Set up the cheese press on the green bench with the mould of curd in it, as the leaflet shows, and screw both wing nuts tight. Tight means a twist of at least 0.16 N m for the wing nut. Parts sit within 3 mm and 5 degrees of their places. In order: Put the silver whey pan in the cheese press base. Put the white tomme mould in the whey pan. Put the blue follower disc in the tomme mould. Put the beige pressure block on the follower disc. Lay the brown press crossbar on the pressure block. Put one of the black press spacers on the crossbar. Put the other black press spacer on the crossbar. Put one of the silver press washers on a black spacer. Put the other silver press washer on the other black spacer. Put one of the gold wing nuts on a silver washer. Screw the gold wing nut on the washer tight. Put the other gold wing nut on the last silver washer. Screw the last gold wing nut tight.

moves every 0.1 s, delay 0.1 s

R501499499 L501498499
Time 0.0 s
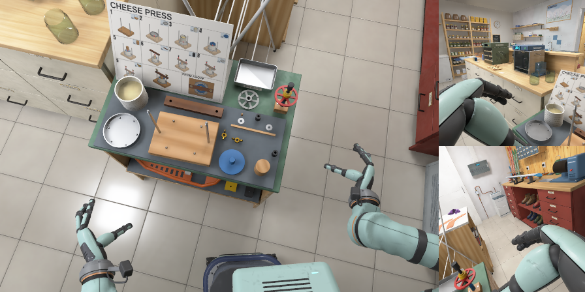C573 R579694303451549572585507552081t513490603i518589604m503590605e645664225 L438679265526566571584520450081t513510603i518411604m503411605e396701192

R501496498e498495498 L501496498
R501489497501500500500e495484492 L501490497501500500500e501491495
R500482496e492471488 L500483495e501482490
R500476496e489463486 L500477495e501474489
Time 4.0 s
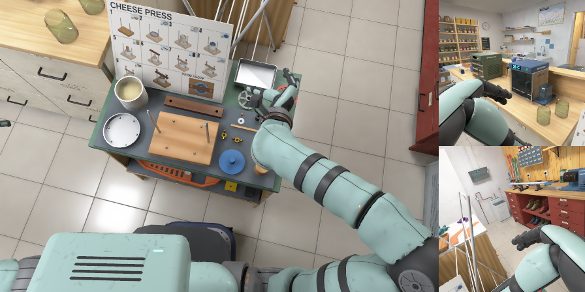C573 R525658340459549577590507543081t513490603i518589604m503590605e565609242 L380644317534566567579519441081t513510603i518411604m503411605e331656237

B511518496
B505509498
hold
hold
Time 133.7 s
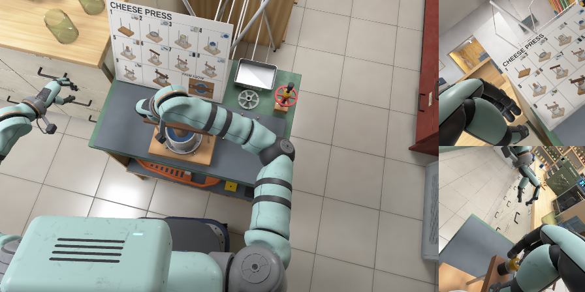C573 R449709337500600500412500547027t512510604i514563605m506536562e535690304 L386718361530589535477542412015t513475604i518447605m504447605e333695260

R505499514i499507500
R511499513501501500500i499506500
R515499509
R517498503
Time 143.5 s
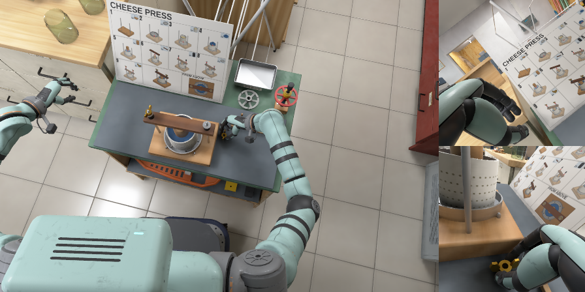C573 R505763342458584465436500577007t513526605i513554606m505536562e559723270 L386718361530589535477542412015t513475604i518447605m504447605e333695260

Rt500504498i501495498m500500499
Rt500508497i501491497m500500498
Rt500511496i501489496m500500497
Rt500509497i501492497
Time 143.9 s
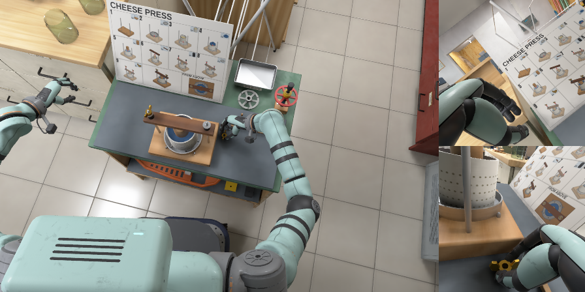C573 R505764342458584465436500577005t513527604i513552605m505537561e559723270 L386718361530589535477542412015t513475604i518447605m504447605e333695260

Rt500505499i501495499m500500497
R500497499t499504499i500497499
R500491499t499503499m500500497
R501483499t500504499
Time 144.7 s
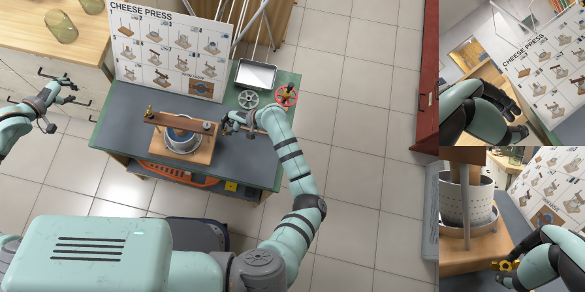C573 R506747343457584468439499579006t513526604i513552605m505537557e565717271 L386718361530589535477542412015t513475604i518447605m504447605e333695260

R502449502501504501500t501505499i501496499e511482506
R500449499501504501500t501506499i501495499e510482506
R496450493501503501500i501494499m500500499
R492453487501503501500t500507498m500501498
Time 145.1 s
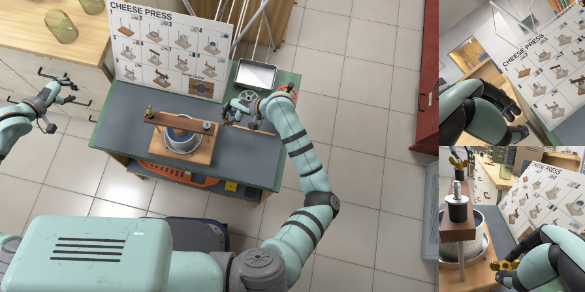C573 R506727343455585472443497582005t513527604i513553605m505537556e571708273 L386718361530589535477542412015t513475604i518447605m504447605e333695260

R486456484501504501500i501493498
R480459482500503501500
R478465483500503501500
R479473486
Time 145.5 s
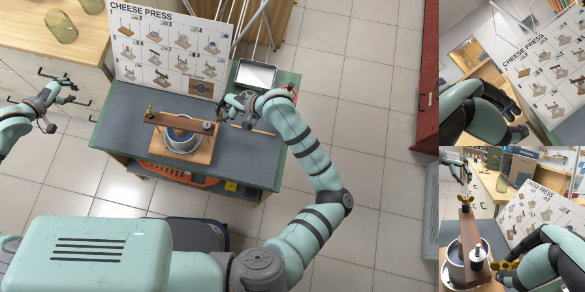C573 R497707336453585476449496586006t513527604i513552605m505538555e574700275 L386718361530589535477542412015t513475604i518447605m504447605e333695260

R483483490501501501500e495497508
R488492493501501501500
R494501495
R498506497t500505499i500496499
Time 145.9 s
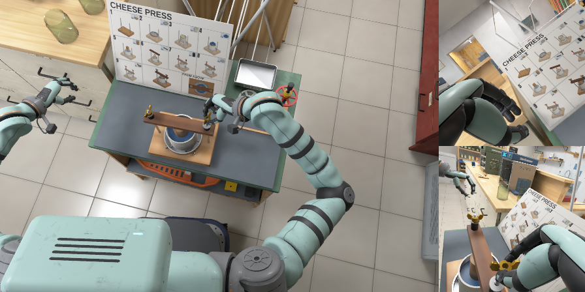C573 R491703333452585477450495586006t513527604i513552605m505538555e573699277 L386719361530589535477542412015t513475604i518447605m504447605e333695260

R500505498t500504499i500497499m500499501
Rm500499502
hold
R500498499500501500500
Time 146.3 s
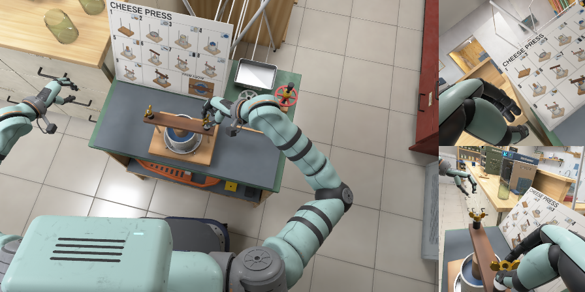C573 R491706333452584477450495586006t513527604i513553605m506537556e573700277 L386718361530589535477542412015t513475604i518447605m504447605e333695260

hold
hold
R501500499
R502501499
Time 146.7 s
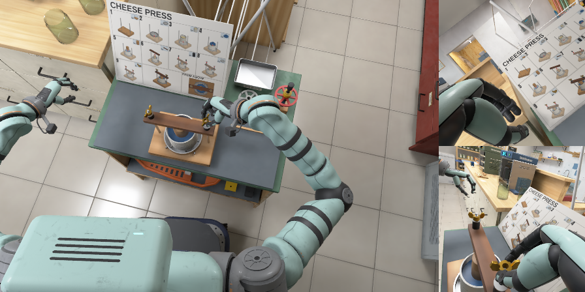C573 R491705333452584477451495587006t513527604i513553605m506537556e573700277 L386718361530589535477542412015t513475604i518447605m504447605e333695260

R502502499
R501502499
R500502499
R500502499
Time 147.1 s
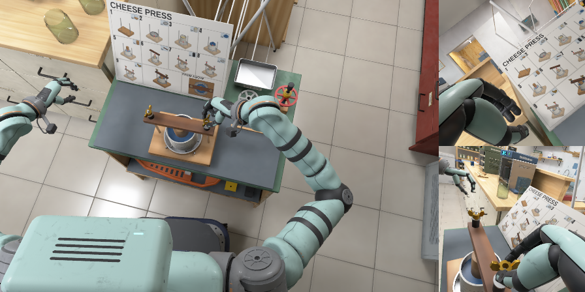C573 R491707333451584477451495587006t513527604i513553605m506537556e573701276 L386718361530589535477542412015t513475604i518447605m504447605e333695260

R501501499
R501501499
hold
hold
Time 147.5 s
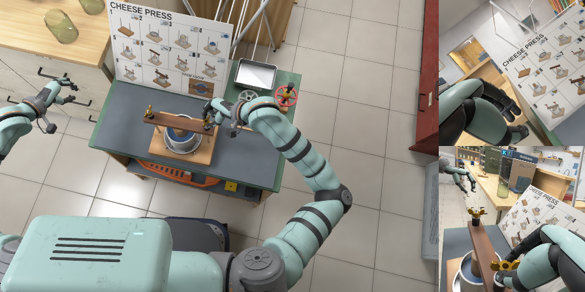C573 R491708333451584477450495587006t513527604i513553605m506537556e573702276 L386718361530589535477542412015t513475604i518447605m504447605e333695260

hold
R500501499
R500504498
R501505498
R501504499
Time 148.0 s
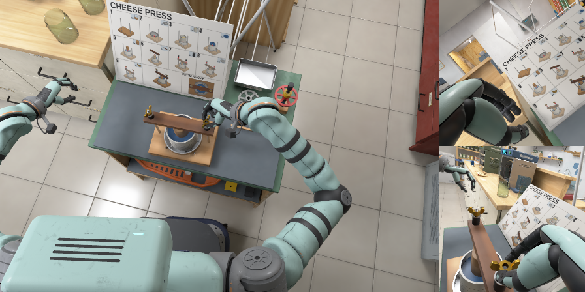C573 R491710333452584477451495587006t513527604i513553605m506537556e573703275 L386718361530589535477542412015t513475604i518447605m504447605e333695260

hold
Rt500503499
Rt500501500i500499500
R500498499t500499500i500501500
Rt500498500i500502500
Rt500498500i500502500
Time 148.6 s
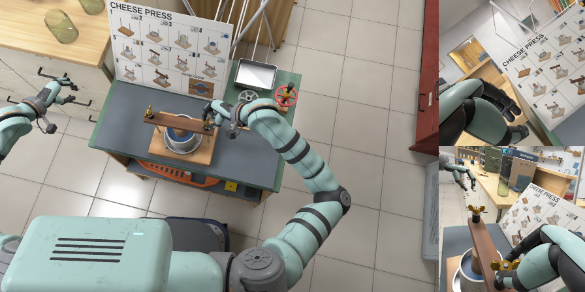C573 R491710333452584477451495587008t513525604i513555605m506537557e573703275 L386718361530589535477542412015t513475604i518447605m504447605e333695260

Rt500497500i500503500
Rt500494500i500506500m500500501
Rt500489500i500511500m500499503
Rt500487500i500511500
Rm500500504
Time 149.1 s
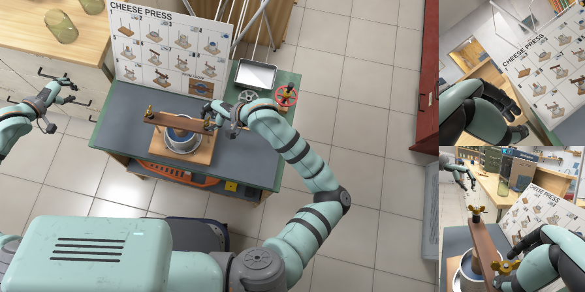C573 R491710333452584477451495587023t513515605i513565605m505536559e573703275 L386718361530589535477542412015t513475604i518447605m504447605e333695260

hold
hold
R506496498499499497500
R511494498498499494500m500500501
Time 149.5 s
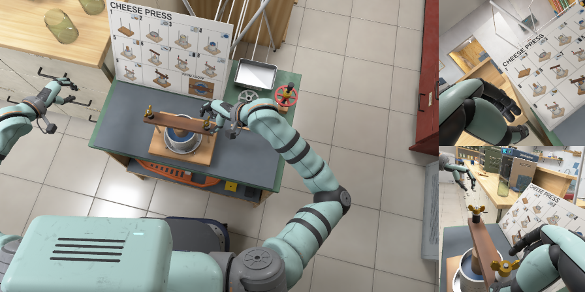C573 R492710333453585476450496586030t513510604i513568605m505536562e573702275 L386718361530589535477542412015t513475604i518447605m504447605e333695260

R514494496500499492500
R514495493503499492500
R513497489504499493500
R511498487505498492500
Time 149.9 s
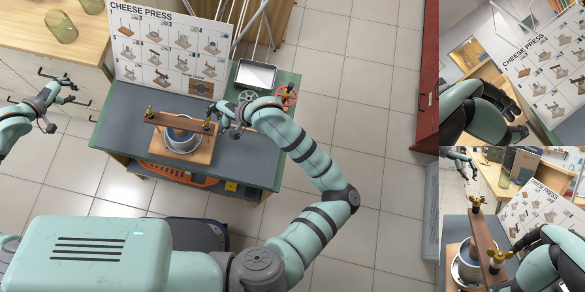C573 R498709330464591478449500586032t513510604i513571605m505536562e577696274 L386719361530589535477542412015t513475604i518447605m504447605e333695260

R507498484505498492500i500497500
R501498482505498492500i500496500e504496498
R495498483505498492500i500495500
R490498486505498493500i500494500
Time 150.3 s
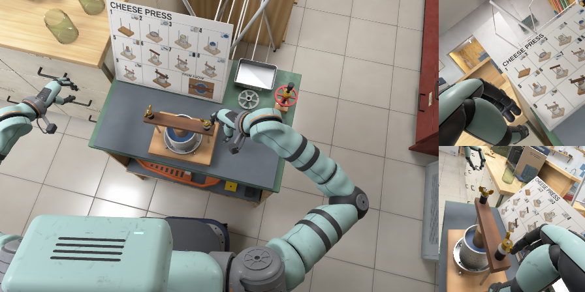C573 R499709324476596485446500584032t513510604i512571605m505536562e579694273 L386719361530589535477542412015t513475604i518447605m504447605e333695260

R486498491505498493500
R483498496505498492500i501496500
R483498502505498492500i502498500
R485498507505497492500i502500500
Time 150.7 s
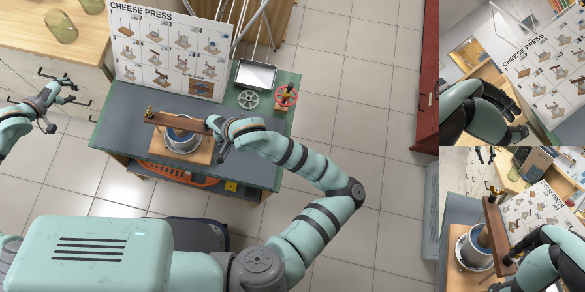C573 R492709323490599493444500583028t513510604i513563605m505536562e575691280 L386718361530589535477542412015t513475604i518447605m504447605e333695260

R489499511505497493500i501503500
R495499514505498493500i501505500
R502499514504498494500i500506501
R508499513503498497500i500507501
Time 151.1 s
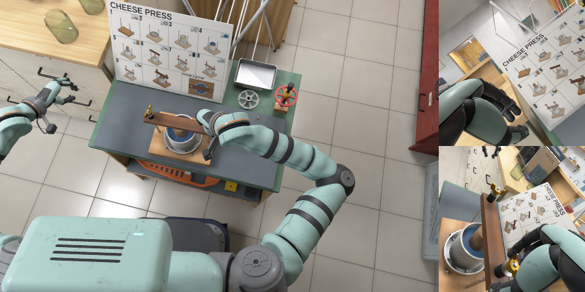C573 R490709329499600498441501581028t513510604i514565605m505536562e570689286 L386718361530589535477542412015t513475604i518447605m504447605e333695260

R513499509502499499500i499506500
R517499505501499499500
R518499498500498500500e509503489
R517499493i498500500
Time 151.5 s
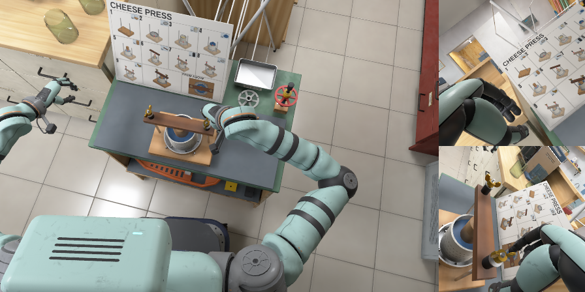C573 R497709331500600500439500579032t513510604i514572605m505536562e574690282 L386719361530589535477542412015t513475604i518447605m504447605e333695260

R512499488500499500500i498498500
R507499484500498500500i499496500
R501499483500498500500i499495500
R496499484500498500500i500494500
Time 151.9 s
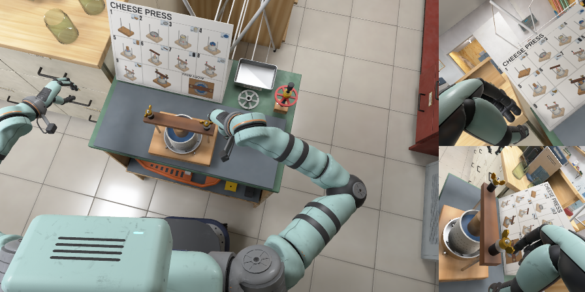C573 R500709326500600500437500578033t513510604i511574605m505536562e578689278 L386719361530589535477542412015t513475604i518447605m504447605e333695260

R491499487500498500500i501493500
R487498491500498500500i502493500
R484499497500498500500i502495500
R484499503500498500500i502498500
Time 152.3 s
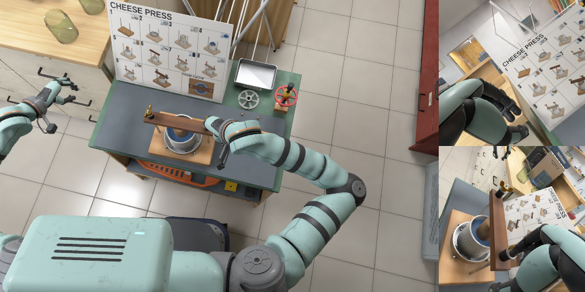C573 R495709323500600500435500576029t513510604i512565605m505536562e575689281 L386718361530589535477542412015t513475604i518447605m504447605e333695260

R487499508500498500500
R491499513500498500500i502503501
R498499515500498500500i501505501
R504499515500498500500i501506501e495506502
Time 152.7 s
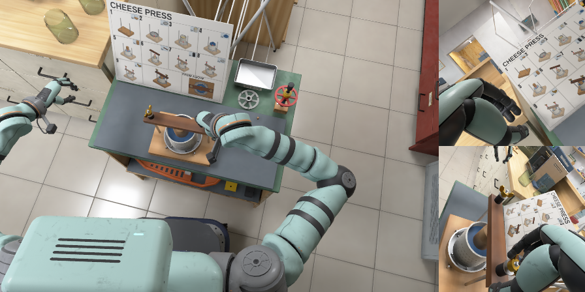C573 R491709328500600500433500574028t513510604i514564605m505536562e571690285 L386718361530589535477542412015t513475604i518447605m504447605e333695260

R509499513500498500500i500506500
R514499509i499505500
R517499503501499500500i499505500
R518499498501498500500
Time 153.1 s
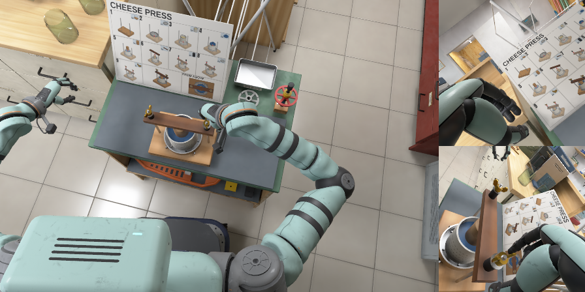C573 R496709332500600500431500572031t513510604i514571606m505536562e573691283 L386719361530589535477542412015t513475604i518447605m504447605e333695260

R516499492500498500500i498500500
R512499488i498497499
R506499485500499500500i498495499
R501499483500498500500i499493500
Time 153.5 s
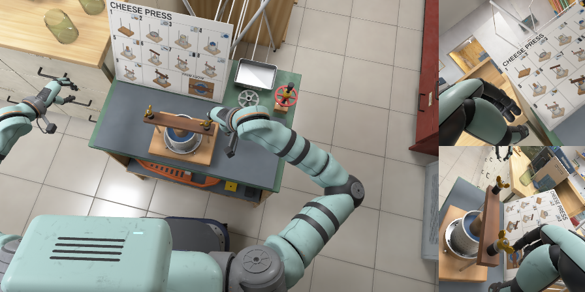C573 R500709328500600500429500571033t513510604i512574605m505536562e577690278 L386719361530589535477542412015t513475604i518447605m504447605e333695260

R496498484500498500500i500493500
R490498487500498500500i501493500
R486499492500498500500i502494500
R484499497500498500500
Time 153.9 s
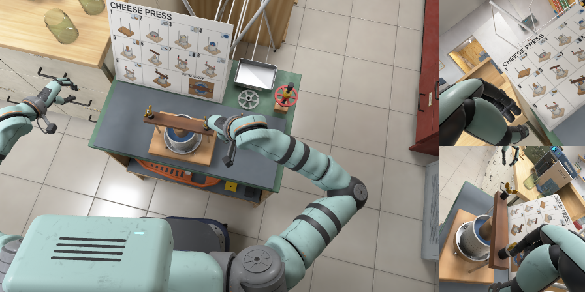C573 R496709323500600501427500569029t513510604i512565605m505536562e577690279 L386718361530589535477542412015t513475604i518447605m504447605e333695260

R485499504499498500500
R487499509499498500500i501502501
R492499513500498500500i501504501e488507509
R498499515501498500500i501506501
